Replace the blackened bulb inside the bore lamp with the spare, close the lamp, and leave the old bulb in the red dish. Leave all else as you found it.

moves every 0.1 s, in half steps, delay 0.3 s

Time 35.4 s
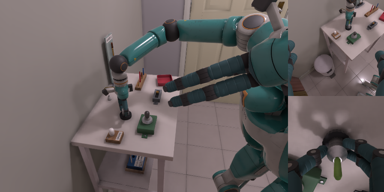C536 R467639415500600500475499597027t500477645i512519646m488523647e524565461 L521545316447561559579510560126t500575645i512426647m488426647e565558227

R498458501500560500500i500507500m500505499
R499446498500578500500
R502438499500592500500
R503438497500598500500i500501500
R511448493500600500500
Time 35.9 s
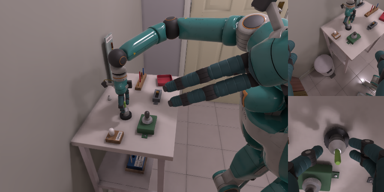C536 R467629415500600500522500598044t500469645i512529646m488530646e524561462 L521544316447561559579510560126t500575645i512426647m488426647e565558227

R523468484502600499500
R535486476502600499500
R542498472500600500500e506490507
R544500472500600500500
R544500472500600500500
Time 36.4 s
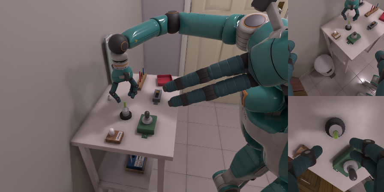C536 R472618411500600500592500540044t500469645i512530646m488531646e525556463 L521545316447561559579510560126t500575645i512426647m488426647e565558227

R546500471500600500500t500504500i500497500m500497500
R544500472500600500500t500505500i500496500m500496500
R544500472499600498500
R542504472499600498500t500503500i500496500m500496500
R537508476500596500500t500503499i500499500m500499500
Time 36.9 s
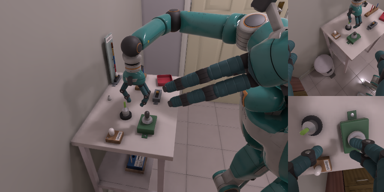C536 R484618404499600500586501450040t500471645i512528646m488529646e526555465 L521545316447561559579510560126t500575645i512426647m488426647e565558227

R527520483500584500500t500510497i500493499m500493499e497506497
R516532490500574500500t500502500i500499500m500499500e497510497
R507538494500560500500t500508498i500494499m500493499e497516497
R501536498500548500500t500495502i500502501m500501501
R502528499499534498500
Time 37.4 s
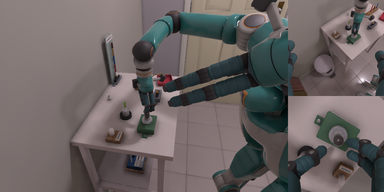C536 R492621398500600500527500404028t500479644i512523646m488524646e526557465 L521545316447561559579510560126t500575645i512426647m488426647e565558227

R500518500500522500500
R500510500500510500500
hold
hold
hold
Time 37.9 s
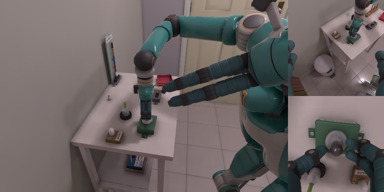C536 R493629398500600500492500400032t500475645i512524647m488524647e526561464 L521544316447561559579510560126t500575645i512426647m488426647e565558227

R498500501500504500500t500505500i500495500m500495500
R498502501500508500500
R500504500500510500500t500505500i500495500m500495500
R500504500501510502500t500505500i500495500m500495500
Rt500505500i500495500m500495500
R500500500500502500500t500505500i500495500m500495500
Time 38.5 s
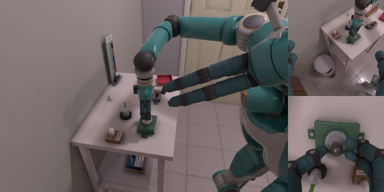C536 R493629398500600500489500401026t500478646i512521647m488521647e526561464 L521544316447561559579510560126t500575645i512426647m488426647e565558227

R500500500t500500499i500495500m500495500
Rt500499500i500495500m500495500
Ri500500499m500494500
R500500500500492500500t500510497i500495498m500495498
R501500502500450500500t500518493i500489495m500491495
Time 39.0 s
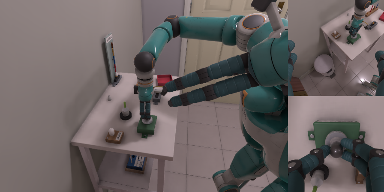C536 R493630398500600500484500401016t500482646i512515647m488514647e526561464 L521544316447561559579510560126t500575645i512426647m488426647e565558227

R501500502500406500500t500519493m500490495
R500500500500386500500t500515494i500488496
R502498499500382500500t500516493i500486495m500489495
R502498499500380500500t500514494i500488496m500490496e500490500
R502500501500380500500t500516493i500487495m500489495
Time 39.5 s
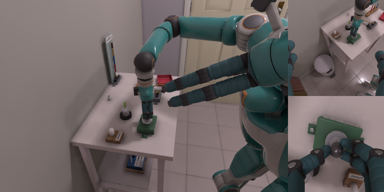C536 R493630398500600500531500405012t500485645i512514646m488512646e526561464 L521545316447561559579510560126t500575645i512426647m488426647e565558227

R502500501499382498500t500518492i500485494m500487494
R502500501499382498500t500520490i500483493m500485493
R501500502500380500500
R501498504500380500500i500484493e501488502
R501498504500382500500
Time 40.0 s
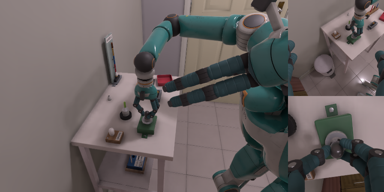C536 R493630397500600500599500487011t500485645i512514646m488512646e525560463 L521545316447561559579510560126t500575645i512426647m488426647e565558227

R501500504500382500500
R499498504500380500500
R499498504500380500500
R499498504500382500500
R497498505498382501500e501490502
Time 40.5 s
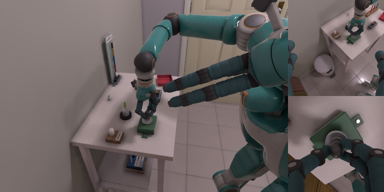C536 R493629397500600500564500577011t500485645i512514646m488512646e525559463 L521544316447561559579510560126t500575645i512426647m488426647e565558227

R497498505498382501500
R497498503500382500500
R497498503500380500500
R497498503500380500500
R496498501498382501500e500492500
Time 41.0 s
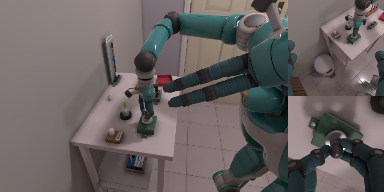C536 R493629397500600500448500585011t500484645i512513646m488511646e525557463 L521545316447561559579510560126t500575645i512426647m488426647e565558227

R496498501498382501500
R496498501500382500500
R498498501500382500500
R498498501498380501500
R498498501498388501500e499492498
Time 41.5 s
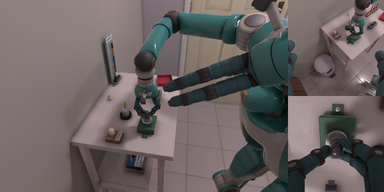C536 R493629398500600500400500490011t500484645i512513646m488511646e525557463 L521544316447561559579510560126t500575645i512426647m488426647e565558227

R498500499500430500500
R499500498
hold
R500500500500500500500
hold
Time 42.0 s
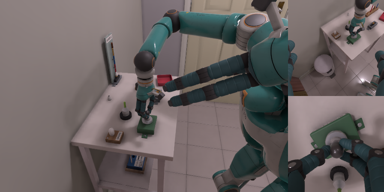C536 R493629398500600500443500418011t500484645i512513646m488511646e525556463 L521544316447561559579510560126t500575645i512426647m488426647e565558227

hold
Rt500515493i500488495m500490495
R500500500500502500500t500505498i500496499m500496499
R499500498t500499500i500501500m500501500
R501500498500510500500t500498500i500502500m500502500
R501500498500550500500t500497500i500503500m500503500
R501500498500594500500t500497500i500504500m500504500
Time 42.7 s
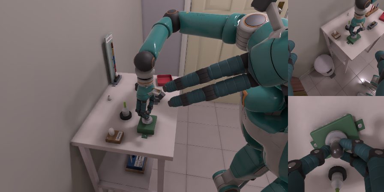C536 R493629398500600500443500418013t500484645i512514646m488512646e525556463 L521544316447561559579510560126t500575645i512426647m488426647e565558227

R500500500502614499500t500495500i500506500m500509500
R500500500502618499500m500507500
R500500500502618499500t500498500e500498500
R500500500500618500500
R500500500501620502500i500501500
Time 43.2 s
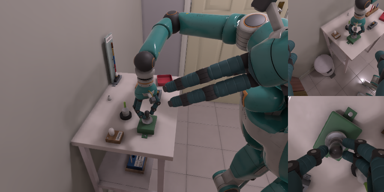C536 R493629397500600500401500485026t500477645i512520646m488520646e525557463 L521544316447561559579510560126t500575645i512426647m488426647e565558227

R501500502502620499500
R500500500502618499500e498500501
R499500498500618500500
R500500500501620502500
R498498501502620501500
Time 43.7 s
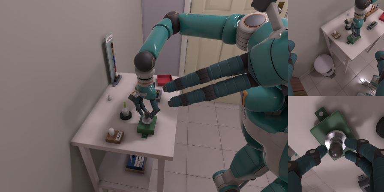C536 R493629397500600500435500576028t500477645i512522646m488522646e525557463 L521544316447561559579510560126t500575645i512426647m488426647e565558227

R500500500502618499500
R500500500500618500500e500498500
R500500500500618500500
R500500500502618499500
R500500500502618499500
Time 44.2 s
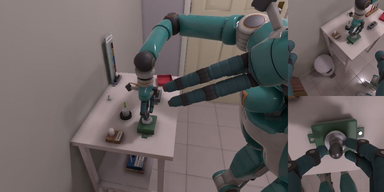C536 R493629397500600500540500592028t500477645i512522646m488522646e525559463 L521544316447561559579510560126t500575645i512426647m488426647e564558227

R500500500500620500500
R500500500500620500500e502500499
R500500500502618499500
R500500500502618499500
R502504499502618499500
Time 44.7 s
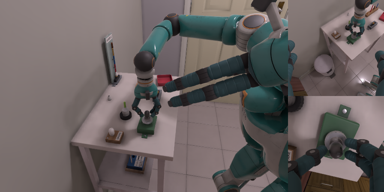C536 R493629397500600500600500492028t500477645i512522646m488522646e525559464 L521544316447561559579510560126t500575645i512426647m488426647e565558227

R500498500501618502500
R500498500500620500500e500498500
R500500500502620499500
R498500501502610499500t500504500i500496500m500496500
R500500500500568500500t500505500i500495500
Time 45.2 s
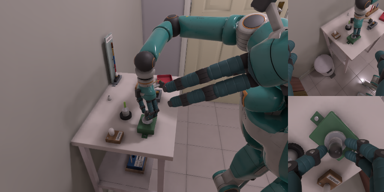C536 R493629397500600500547500412028t500477645i512522646m488522646e526561464 L521545316447561559579510560126t500575645i512426647m488426647e565558227

Rt500505500m500496500
R500500500t500505500i500495500m500496500
Rt500499500i500495500m500496500
Rt500499500i500495500m500496500
R500500500500498500500i500495500m500496500
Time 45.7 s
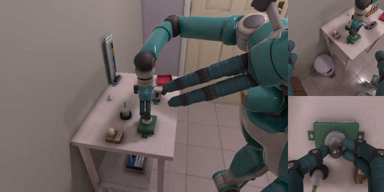C536 R493629397500600500485500401020t500481646i512517646m488518646e526561464 L521544316447561559579510560126t500575645i512426647m488426647e565558227

Ri500495500m500496500
R500500500500490500500i500500499m500495500
R500500500500450500500t500504499i500498499m500499500
R501500502500406500500t500508497i500495498m500497498
R501500502500384500500t500510497i500492498m500496498
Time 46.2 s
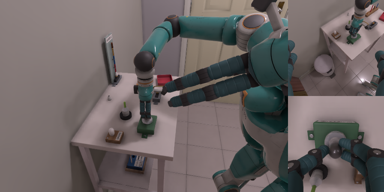C536 R493629397500600500488500401016t500480646i512513647m488513647e526561464 L521544316447561559579510560126t500575645i512426647m488426647e565558227

R500500500500380500500t500510496i500491497m500494497e498490501
R500500500498382501500i500490496m500493497
R500500500498382501500t500511496i500490496m500492497
R500498500500380500500
R500498500500380500500
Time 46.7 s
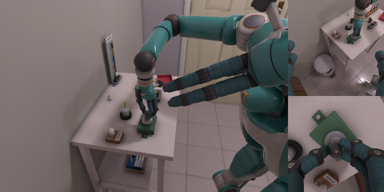C536 R493629397500600500571500430013t500482645i512513647m488513646e525560463 L521545316447561559579510560126t500575645i512426647m488426647e565558227

R500500500500382500500e499492498
R500500500498382501500
R500500500498380499500
R500500500500380500500
R500498500500382500500
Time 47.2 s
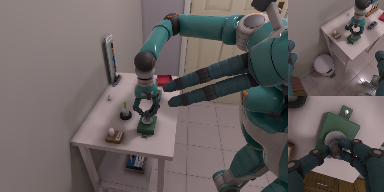C536 R493629397500600500590500544013t500483645i512512646m488512646e525558463 L521544316447561559579510560126t500575645i512426647m488426647e565557227

R500498500500382500500e498492501
R500500500498380501500
R500500500498380501500
R500498500499380498500
R500500500499380498500
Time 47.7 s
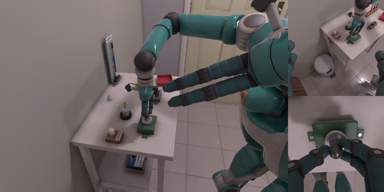C536 R493629397500600500499500600013t500483645i512512646m488512646e525558463 L521545316448561559579510560126t500575645i512426647m488426647e564558227

R500500500498382501500e500492500
R500500500498382501500
R500500500500380500500
R500500500499380498500
R500500500499382498500
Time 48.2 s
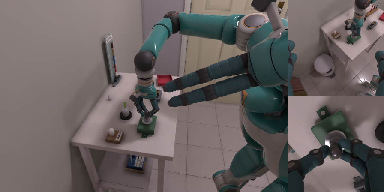C536 R493629397500600500415500553013t500482645i512512646m488512646e525557463 L521544316447561559579510560126t500575645i512426647m488426647e564558227

R500500500498382501500e500492500
R500500500498380501500
R500500500500388500500
R500500500500432500500
R500500500500476500500
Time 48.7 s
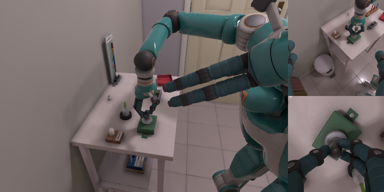C536 R493628397500600500416500446013t500483645i512512646m488512646e525556463 L521545316447561559579510560126t500575645i512426647m488426647e564558227

Rt500507497i500493497m500496498
hold
Rt500505498i500494498m500497499
Rt500502500i500498500m500499500
Rt500499500i500501500m500501500
R500500500500502500500t500498500i500502500m500502500
R500500500500510500500t500497500i500503500m500503500
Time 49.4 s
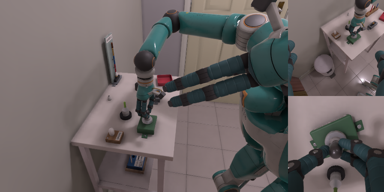C536 R493628397500600500445500416014t500482645i512513647m488513646e525556463 L521544316447561559579510560126t500575645i512426647m488426647e564558227

R500500500500550500500t500496500i500504500m500504500
R500500500500594500500t500496500i500508500m500507500
R500500500502616499500t500499500e500498500
R500500500502618499500
R500498500500618500500i500502500
R500500500500618500500
